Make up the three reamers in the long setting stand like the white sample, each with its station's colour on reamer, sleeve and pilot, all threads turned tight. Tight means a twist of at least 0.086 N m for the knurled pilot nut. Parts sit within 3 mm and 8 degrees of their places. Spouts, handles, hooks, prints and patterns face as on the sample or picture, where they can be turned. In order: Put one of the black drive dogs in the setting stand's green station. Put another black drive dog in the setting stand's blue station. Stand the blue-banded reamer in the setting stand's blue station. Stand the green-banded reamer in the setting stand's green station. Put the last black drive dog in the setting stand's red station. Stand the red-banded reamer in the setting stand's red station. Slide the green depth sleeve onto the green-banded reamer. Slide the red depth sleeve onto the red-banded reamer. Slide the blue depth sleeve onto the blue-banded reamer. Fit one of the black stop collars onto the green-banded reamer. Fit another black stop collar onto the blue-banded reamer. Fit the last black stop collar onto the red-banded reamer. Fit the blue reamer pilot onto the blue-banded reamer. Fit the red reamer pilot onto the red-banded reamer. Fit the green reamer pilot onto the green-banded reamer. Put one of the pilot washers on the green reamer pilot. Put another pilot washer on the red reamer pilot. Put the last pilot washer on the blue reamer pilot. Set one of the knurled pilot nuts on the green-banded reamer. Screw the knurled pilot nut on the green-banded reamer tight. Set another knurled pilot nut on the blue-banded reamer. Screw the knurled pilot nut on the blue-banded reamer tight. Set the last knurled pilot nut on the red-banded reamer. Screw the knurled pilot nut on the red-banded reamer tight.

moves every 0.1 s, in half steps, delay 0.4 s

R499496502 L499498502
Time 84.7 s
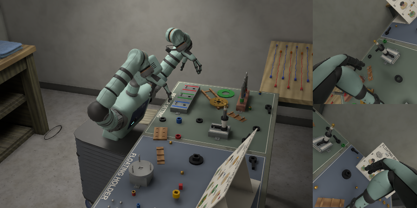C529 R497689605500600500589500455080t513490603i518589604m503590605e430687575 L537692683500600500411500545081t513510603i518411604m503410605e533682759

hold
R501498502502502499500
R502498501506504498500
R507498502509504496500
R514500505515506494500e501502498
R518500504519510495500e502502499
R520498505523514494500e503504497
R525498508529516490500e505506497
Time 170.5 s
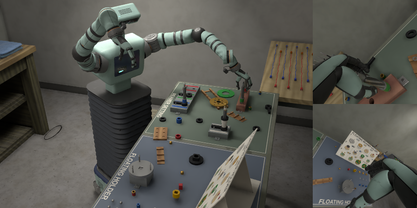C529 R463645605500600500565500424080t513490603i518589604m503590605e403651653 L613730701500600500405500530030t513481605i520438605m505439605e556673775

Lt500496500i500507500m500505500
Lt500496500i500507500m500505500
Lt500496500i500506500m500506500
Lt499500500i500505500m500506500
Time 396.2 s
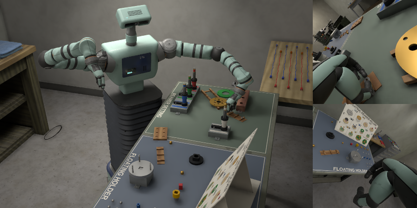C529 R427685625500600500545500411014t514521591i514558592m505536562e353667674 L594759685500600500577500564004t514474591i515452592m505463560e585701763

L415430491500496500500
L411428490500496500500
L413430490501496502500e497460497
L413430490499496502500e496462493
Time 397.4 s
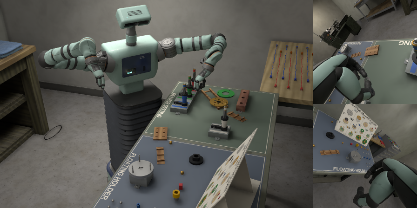C529 R427685625500600500545500411014t514521591i514558592m505536562e353667674 L544716678500600500570500571004t514474591i515452592m505463560e584678763

L494492502501500502500
hold
hold
hold
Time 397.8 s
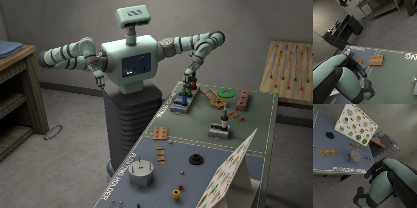C529 R427685624500600500545500411014t514521591i514558592m505536562e353667674 L534708677501600500569500573004t514474591i515452592m505463560e582674759

hold
L501498504
L503498503
hold
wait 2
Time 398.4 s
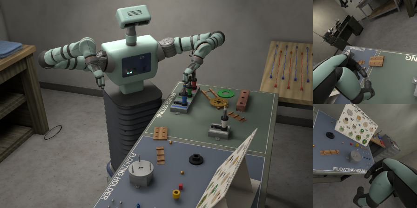C529 R427685624500600500545500411014t514521591i514558592m505536562e353667674 L534708677500600500569500573004t514474591i515452592m505463560e582674758

B499499505
B496495519
B493491537
B490488549
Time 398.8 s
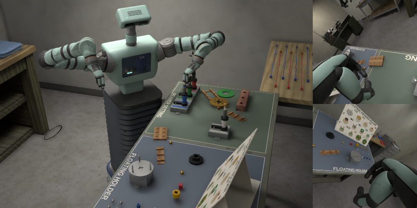C529 R427685624500600500545500411014t514521591i514558592m505536562e353667674 L535708677500600500569500573004t514474591i515452592m505463560e582674759

B490488550
B492490542
B495494526
B497497513
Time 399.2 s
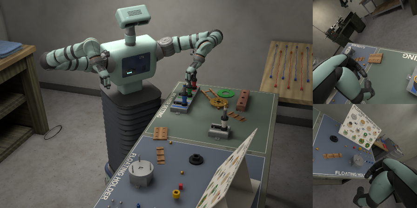C529 R435685624500600500552500414014t514521591i514558592m505536562e356667669 L538708684500600500563500578004t514474591i515452592m505463560e580674767

B495497518
B492494534
B489490547
B487489550
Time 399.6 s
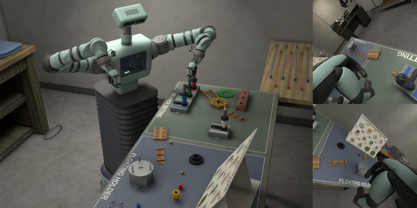C529 R445685624500600500561500421014t514521591i514558592m505536562e363667659 L541708696500600500554500584004t514474591i515452592m505463560e572674784

B488491543
B493495528
B497498514
B496497517
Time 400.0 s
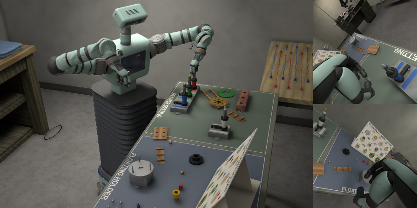C529 R458685627500600500570500429014t514521591i514558592m505536562e371667651 L544708710500600500543500590004t514474591i515452592m505463560e563674802

B492495532
B488493546
B486492550
B487493545
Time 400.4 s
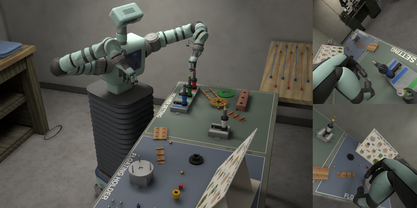C529 R464685629500600500575500434014t514521591i514558592m505536562e377667647 L544709718500600500537500593004t514474591i515452592m505463560e557675811

B492495530
B498498514
B503497514
B506494525
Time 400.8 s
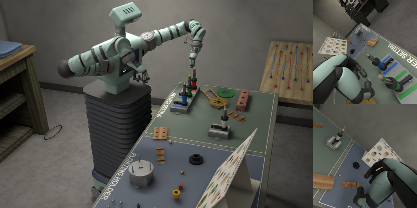C529 R475684635500600500583500444014t514521591i514558592m505536562e385667643 L543708734500600500525500597004t514474591i515452592m505463560e547674826

B506493530
B504495521
B502497512
B503496516
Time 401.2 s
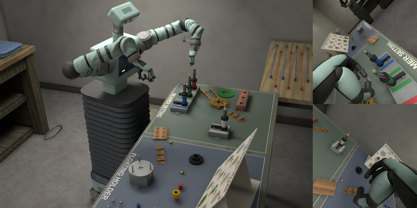C529 R485685637500600500587500450014t514521591i514558592m505536562e395667638 L545709740500600500517500599004t514474591i515452592m505463560e539675834

B505494526
B505493528
B503495517
B503496513
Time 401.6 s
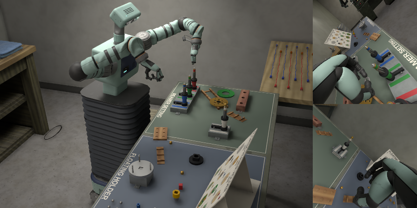C529 R490685638500600500589500455014t514521591i514558592m505536562e400667635 L546708744500600500512500599004t514474591i515452592m505463560e536674838

B504495521
B505493529
B504494525
B502497512
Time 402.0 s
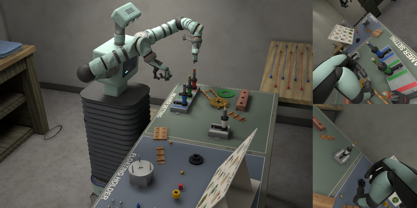C529 R501685639500600500592500461014t514521591i514558592m505536562e411667629 L548709749500600500505500600004t514474591i515452592m505463560e531674842

hold
hold
hold
hold
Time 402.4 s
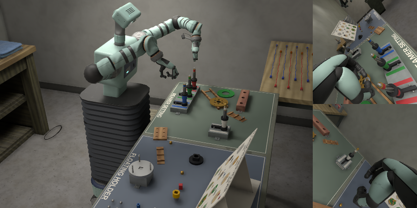C529 R509685642500600500595500467014t514521591i514558592m505536562e421667626 L549708754500600500499500600004t514474591i515452592m505463560e526674846

hold
L500500500
L500512500
L498526501
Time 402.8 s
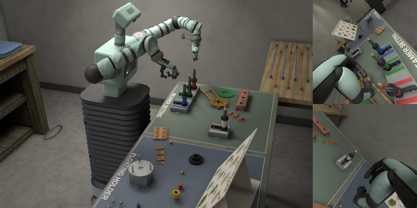C529 R508684642500600500594500467014t514521591i514558592m505536562e421667626 L549708755500600500499500600004t514474591i515452592m505463560e526674846

L496532499
L498530499
L498516501
L499504502
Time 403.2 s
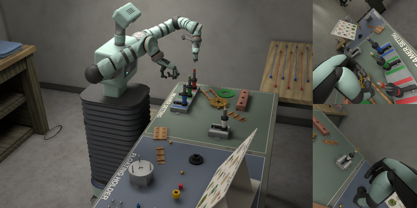C529 R509685642500600500594500467014t514521591i514558592m505536562e421667626 L549712754500600500499500600004t514474591i515452592m505463560e527676846

hold
hold
L498504499
L497512497
